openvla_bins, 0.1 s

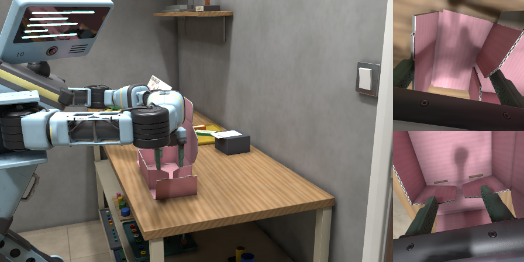R -90 112 1427, 3 96 27, 94 -12 32, 68. L -157 79 1682, 3 98 20, 27 19 -94, 105. Base. Camera 572, -2 -96 -27

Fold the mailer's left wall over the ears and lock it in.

128 128 128 128 128 128 158 128 136 129 130 127 129 243 128 128 128
